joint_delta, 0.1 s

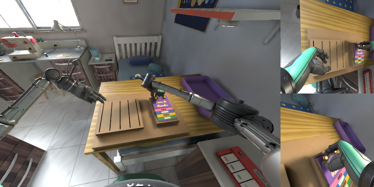R joints 64 23 -74 83 28 -99 101, 560 -123 86, 0 0 -100, 66 -75 0, 17, tips 15 29 124, 24 61 126, 6 61 125, -10 43 56, -22 42 51. L joints 31 50 -20 99 88 -87 67, 451 193 188, -38 -81 -45, -67 -9 73, 21, tips 11 -37 124, 21 -80 125, 4 -67 125, -10 -40 66, -22 -39 59. Torso joints 335. Base. Head -2 41. Camera 104 -3 556, 73 -2 -69, -3 -100 0

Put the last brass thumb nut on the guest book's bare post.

R499506498510500510487501t500499500i500501500m500501500r500500500l500500500 Lt500500500i499500500r500500500l500500501 B500500500
